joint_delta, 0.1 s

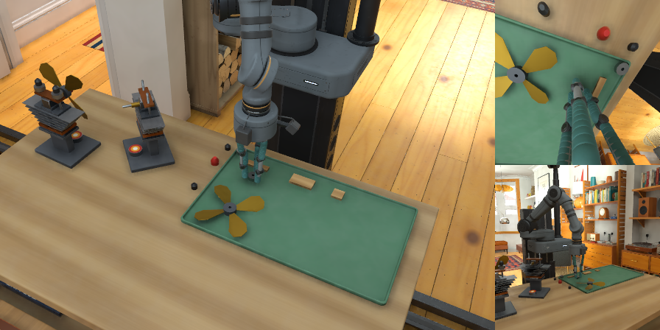R joints 69 -106 40 117 -6 27 60, 383 58 28, 0 0 -100, -49 -87 0, 25. Torso joints 790. Base. Camera 1233 449 899, -67 -32 -67, -45 89 3

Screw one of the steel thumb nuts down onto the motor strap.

R498501493501498507499495 B500500500
